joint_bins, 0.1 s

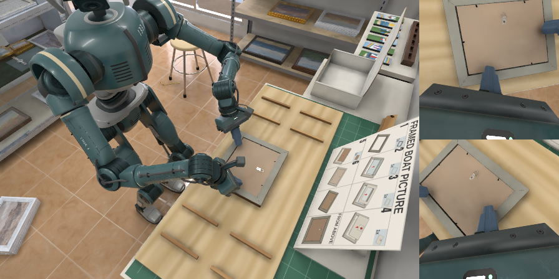R joints 39 15 -24 84 47 -83 -29, 584 -93 41, 34 48 -81, 82 -57 1, 0. L joints 58 27 -67 104 44 -85 46, 506 55 46, 41 -15 -90, -35 -94 0, 0. Torso joints 407. Base. Camera 741 -495 792, -35 53 -78, 85 53 -2

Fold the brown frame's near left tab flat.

128 128 128 128 128 128 128 0 133 121 129 113 139 119 121 0 128 128 128 128
